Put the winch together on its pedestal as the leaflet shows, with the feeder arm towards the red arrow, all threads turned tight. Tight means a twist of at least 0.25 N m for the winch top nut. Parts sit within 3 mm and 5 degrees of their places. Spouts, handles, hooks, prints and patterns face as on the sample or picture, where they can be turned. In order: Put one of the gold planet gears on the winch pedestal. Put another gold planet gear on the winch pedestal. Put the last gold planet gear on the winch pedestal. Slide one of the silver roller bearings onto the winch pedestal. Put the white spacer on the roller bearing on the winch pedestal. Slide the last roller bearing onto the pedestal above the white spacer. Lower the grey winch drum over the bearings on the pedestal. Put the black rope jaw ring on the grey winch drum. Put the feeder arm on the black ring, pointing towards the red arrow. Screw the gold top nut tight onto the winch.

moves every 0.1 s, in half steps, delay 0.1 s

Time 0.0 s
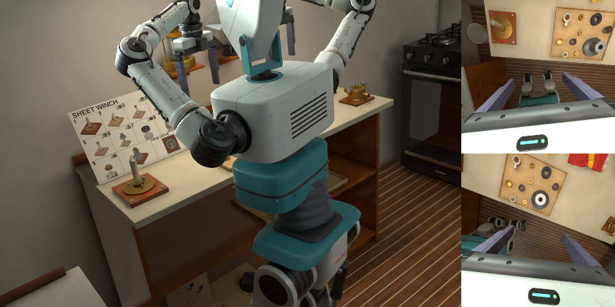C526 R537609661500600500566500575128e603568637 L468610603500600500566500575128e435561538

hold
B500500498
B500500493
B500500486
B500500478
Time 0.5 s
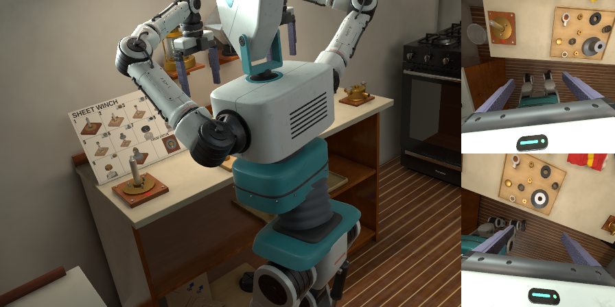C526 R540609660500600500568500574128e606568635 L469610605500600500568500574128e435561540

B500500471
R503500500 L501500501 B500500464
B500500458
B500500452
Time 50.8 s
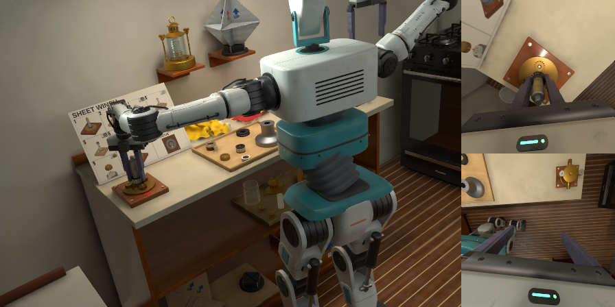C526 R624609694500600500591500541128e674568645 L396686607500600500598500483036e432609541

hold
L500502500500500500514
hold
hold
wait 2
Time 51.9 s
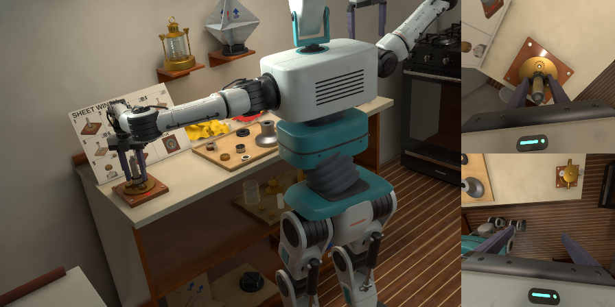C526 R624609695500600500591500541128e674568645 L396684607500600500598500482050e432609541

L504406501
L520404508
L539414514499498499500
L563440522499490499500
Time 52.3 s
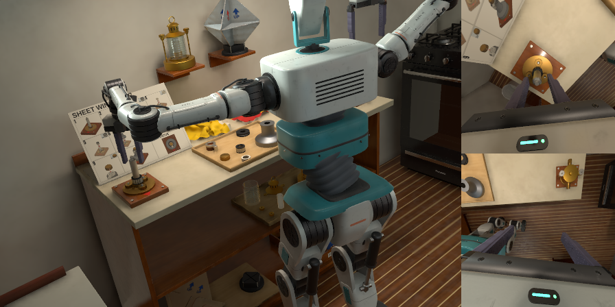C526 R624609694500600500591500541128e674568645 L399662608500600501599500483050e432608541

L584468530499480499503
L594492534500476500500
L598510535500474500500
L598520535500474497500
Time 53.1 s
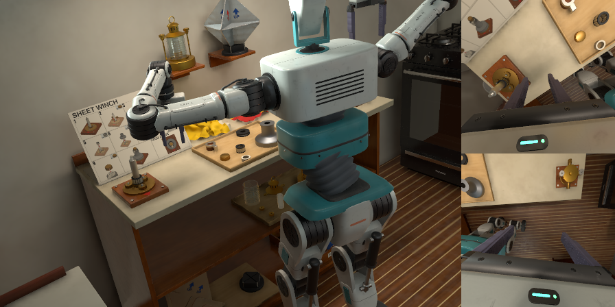C526 R624609694500600500591500541128e674568645 L439661621499600500599501516053e429610550

L596526534501476499500e487506556
L595526535501476499500e489508566
L596526534501474499500
L596524534501474499500
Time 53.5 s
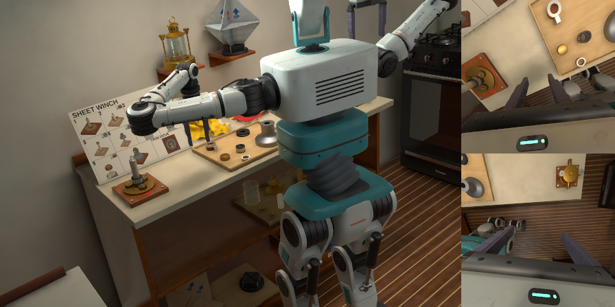C526 R624609694500600500591500541128e674568645 L460667629499600500594501534053e426611565

L595524532500474497500
L592526532499476499500
L589530532500476500500
L581538530501478499500
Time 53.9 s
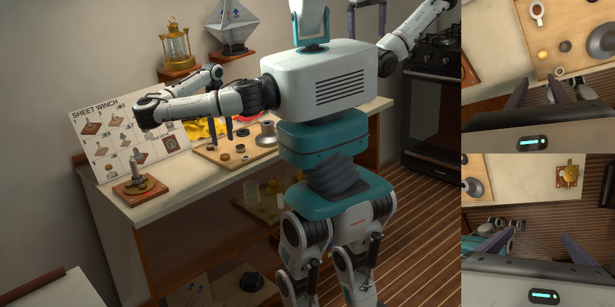C526 R624609694500600500591500541128e674568645 L478672635499600499587501549053e427615581

L568546524501480499500e522524565
L548552516501488499500e518524543
L529552510e512526522
L513538504e506522505
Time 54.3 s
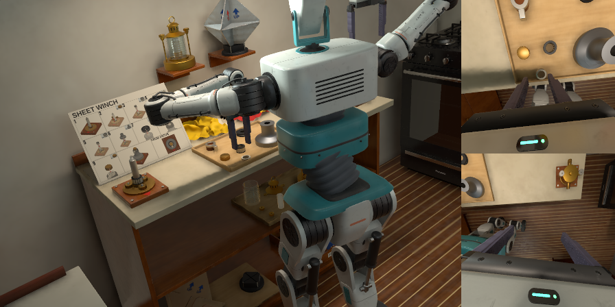C526 R624609695500600500591500541128e674568645 L493682640499600500579501561053e432620597

L503518503e501508499
hold
L500502500
hold
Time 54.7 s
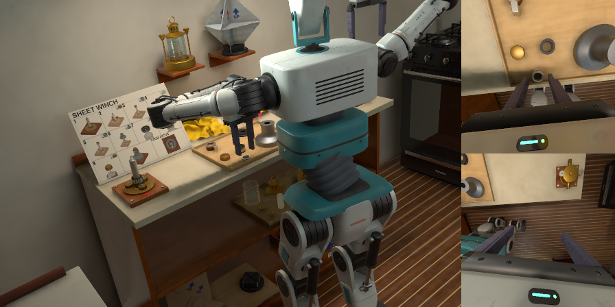C526 R624609694500600500591500541128e674568645 L495687641500600500579500561053e433623598

hold
hold
L499518499
L499536499
L499538499
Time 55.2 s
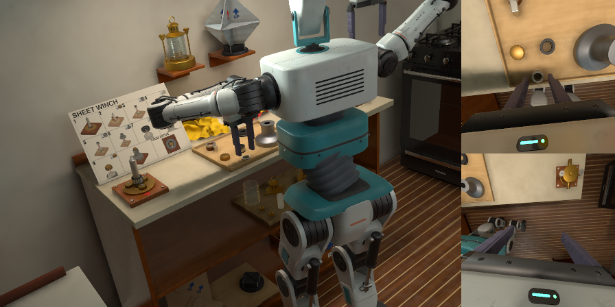C526 R624609695500600500591500541128e674568645 L495689641500600500579500561053e433624597

L500530500
L500516500
L500504500
hold
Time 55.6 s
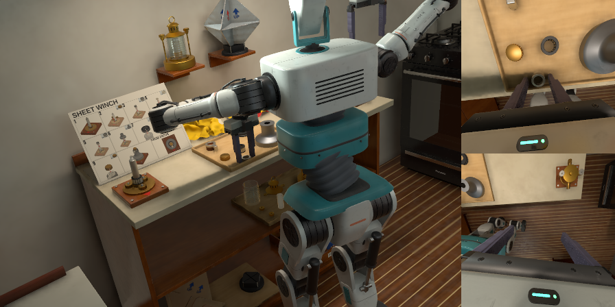C526 R624609695500600500591500541128e674568645 L494695641500600500579500561053e433627597

hold
L500500500500500500460
L500500500500500500460
L500500500500500500460
L500500500500500500460
L500500500500500500490
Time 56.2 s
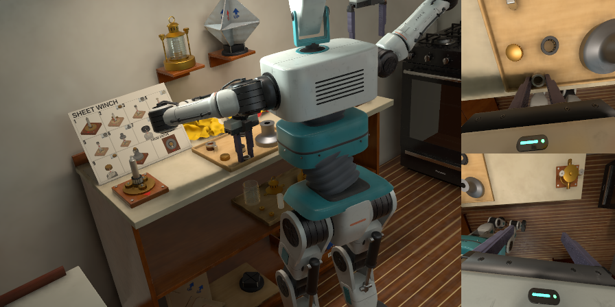C526 R624609695500600500591500541128e674568645 L494695641500600500579500561034e433627597

L500500500500500500490
L500486500500500500490
L499462499
L486436495
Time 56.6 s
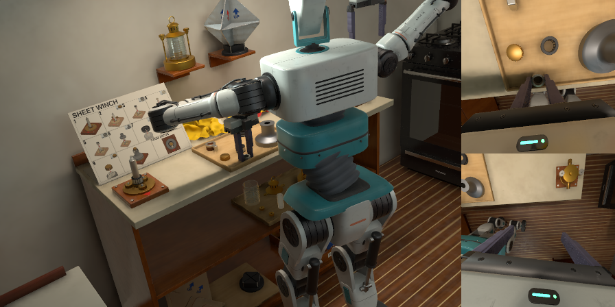C526 R624609695500600500591500541128e674568645 L494691640500600500579500561034e433625597

L465418488
L442418480
L425430472
L412448469
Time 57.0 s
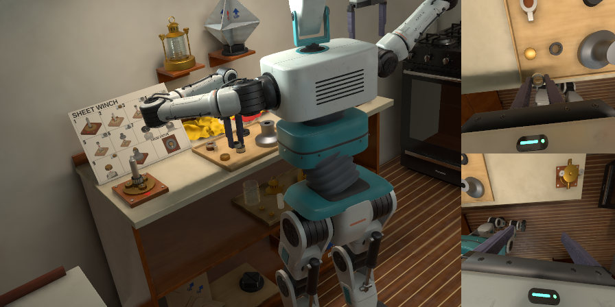C526 R624609695500600500591500541128e674568645 L485676637500600501579499561034e430618590

L405462468
L401470467
L399474465
L398476464
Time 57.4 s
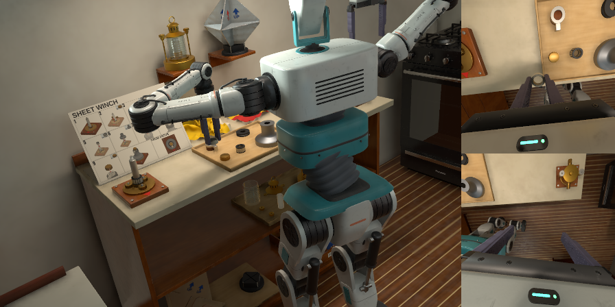C526 R624609695500600500591500541128e674568645 L464668630501600500579499561034e426613568

L398476464
L399476465
L399476465499498501500
L399476465
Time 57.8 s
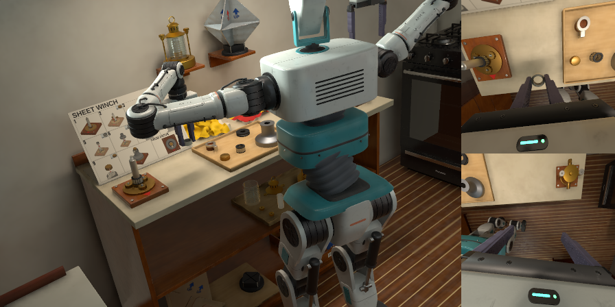C526 R624609694500600500591500541128e674568645 L442662622501600500579499561034e428609551

L399476465
L399476465
L399476465
L401478467
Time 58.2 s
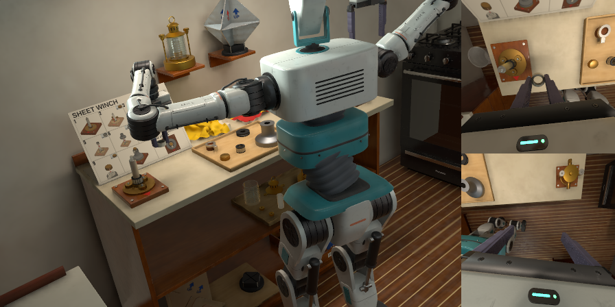C526 R624609694500600500591500541128e674568645 L420657615501600500579499562034e431608543

L404482466
L416498470
L434520478
L457528488
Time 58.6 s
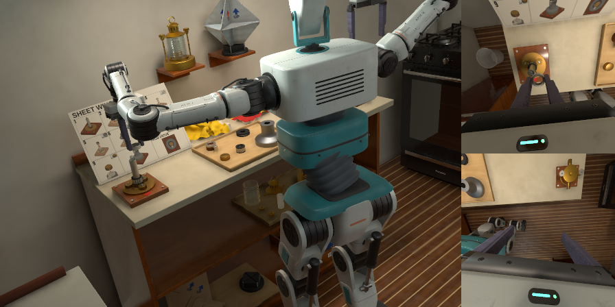C526 R624609694500600500591500541128e674568645 L400655608501600500579499562034e431607542

L481520497
L497510500
hold
hold
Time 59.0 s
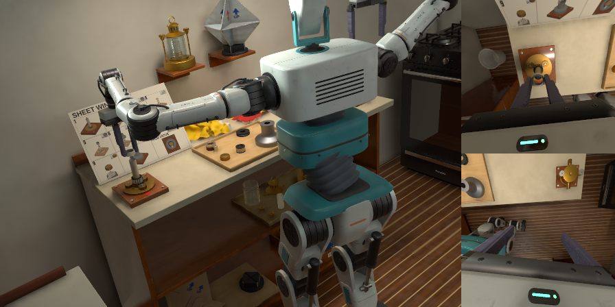C526 R624609695500600500591500541128e674568645 L396659606500600500579500562034e431608542

hold
L501516501
L503532503
L501532501
L500524500
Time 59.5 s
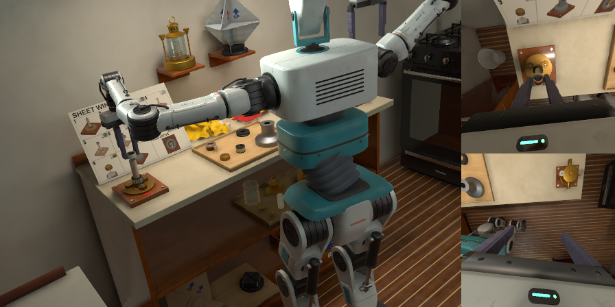C526 R624609695500600500591500541128e674568645 L397662607500600499579500562034e431608542

L500522500
L500526500
L500536500
L500546500
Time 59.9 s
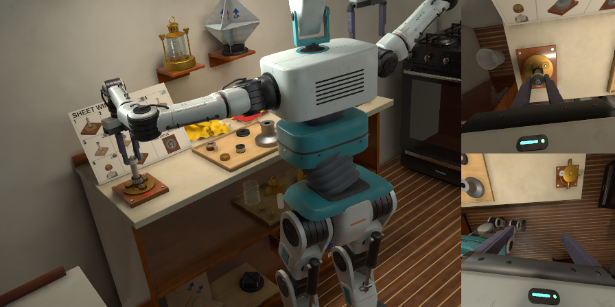C526 R624609694500600500591500541128e674568645 L397669607500600500579500562034e432608541

L500552500
L500548500
L501536501
L500522503
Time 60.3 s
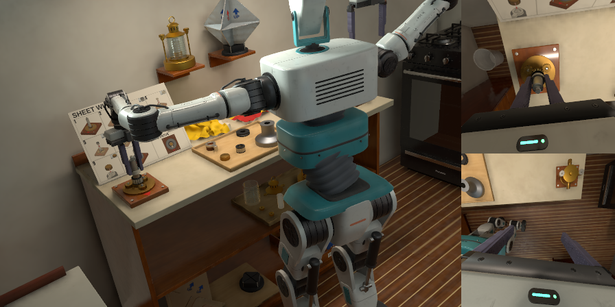C526 R624609695500600500591500541128e674568645 L397678607500600499579500562034e432608541

L500510500
hold
L500502500501500499500
hold
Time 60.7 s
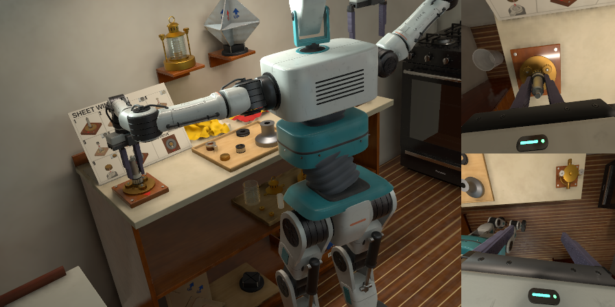C526 R624609695500600500591500541128e674568645 L397681607500600500579500562034e432608541

hold
L500504500500500500514
hold
hold
hold
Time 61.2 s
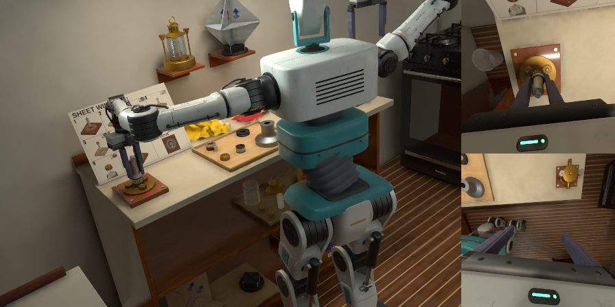C526 R624609694500600500591500541128e674568645 L397681607500600500579500562034e432608541

hold
hold
L500494500
L500472500
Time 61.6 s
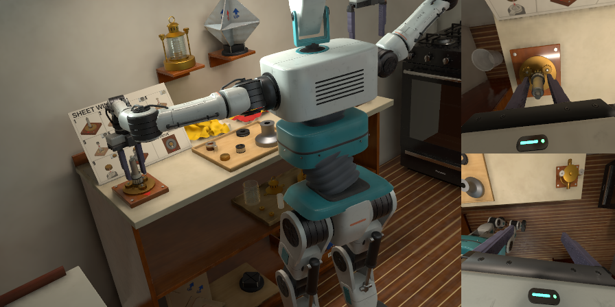C526 R624609694500600500591500541128e674568645 L397682607500600500579500562048e432608541

L501446501
L504420504
L513406506
L535414521
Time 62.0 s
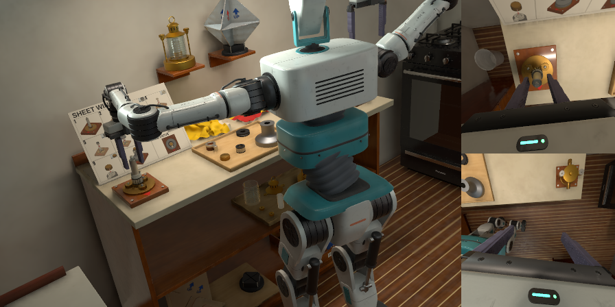C526 R624609694500600500591500541128e674568645 L397668607500600500579500562048e432608541

L560430535500500500506
L579456547
L588482552
L590500555
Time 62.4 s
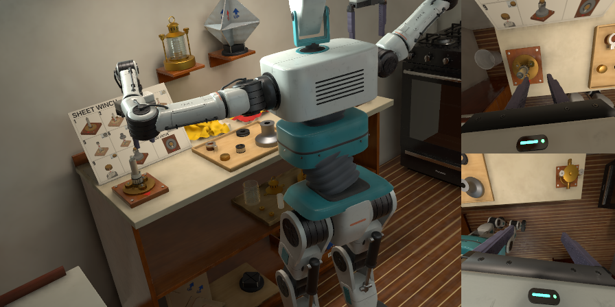C526 R624609694500600500591500541128e674568645 L411655615499600501579500562048e430608544

L593510555
L593514555
L592516554
L590516555e490508561
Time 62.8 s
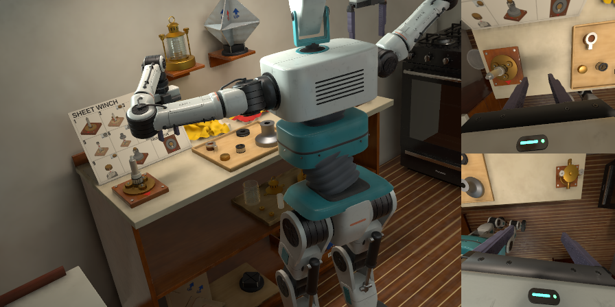C526 R624609694500600500591500541128e674568645 L432657627499600500579500562054e428611554

L592516556
L592514556
L592514554
L592514554
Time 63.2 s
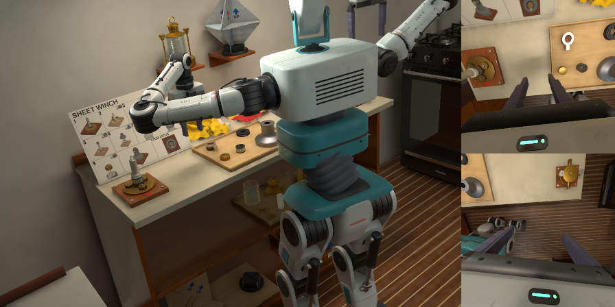C526 R624609695500600500591500541128e674568645 L454661641499600500579500562054e427614574

L592516554e511508586
L589520554e517494586
L586522551e522496582
L580530548e526510575
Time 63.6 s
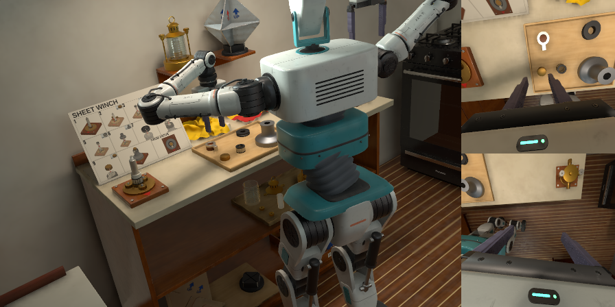C526 R624609694500600500591500541128e674568645 L472664651499600500579501562054e429615589

L573542545e529520567
L561556537
L548564530
L532570518
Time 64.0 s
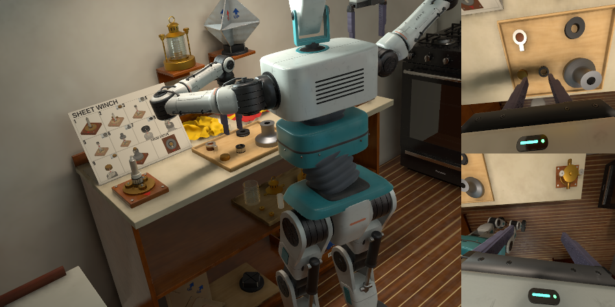C526 R624609695500600500591500541128e675568645 L488676661500600500579500562054e437620607

L516566509
L504542504
L500518500
L500506500
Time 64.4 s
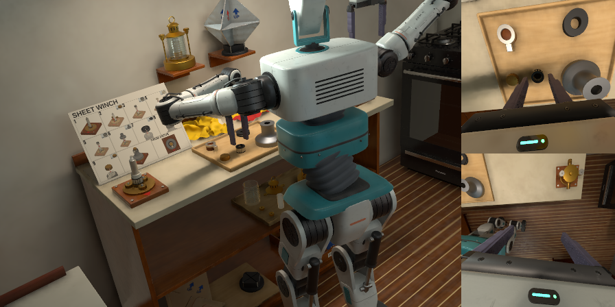C526 R624609695500600500591500541128e675568645 L490686662500600500579500562054e438625608

L500502500
hold
hold
L499516499
L499532499
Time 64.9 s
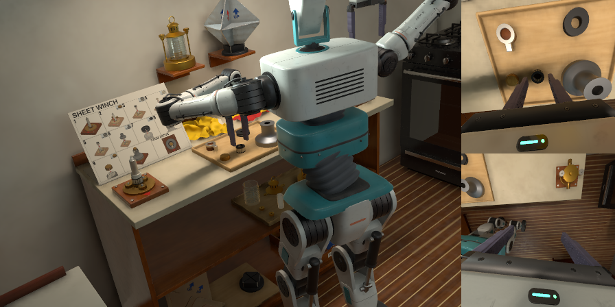C526 R624609695500600500591500541128e675568645 L490686662500600500579500562054e438625607

L499536499
L499528499
L501514499
L500504500
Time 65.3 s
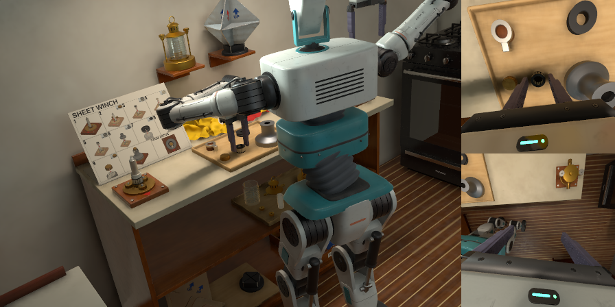C526 R624609695500600500591500541128e675568645 L490693662500600500579500562054e439629606

hold
L500500500
L500500500500500500460
L500500500500500500460
L500500500500500500460
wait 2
